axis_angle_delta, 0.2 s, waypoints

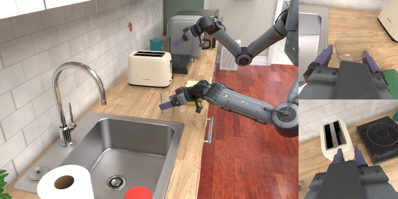R 658 -210 251, 81 -14 -57, -18 -98 0, 38. L 627 209 64, 83 -23 -50, -27 -96 0, 94. Base. Camera 402 1293 624, 25 -86 -44, -96 -27 -3

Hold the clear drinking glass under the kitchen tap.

right position: 0.0 0.0 0.0
left position: 0.8 -0.1 -0.3; gripper: 5.4
